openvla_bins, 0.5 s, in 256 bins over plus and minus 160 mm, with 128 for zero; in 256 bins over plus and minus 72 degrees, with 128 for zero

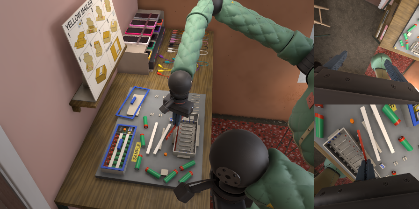R 80 74 1074, -1 73 68, -86 -35 36, 3. L 129 237 542, 2 74 67, 4 -67 74, 110. Camera 865, -2 -74 -67

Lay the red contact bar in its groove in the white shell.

133 144 122 127 106 109 8 128 128 128 128 128 128 255
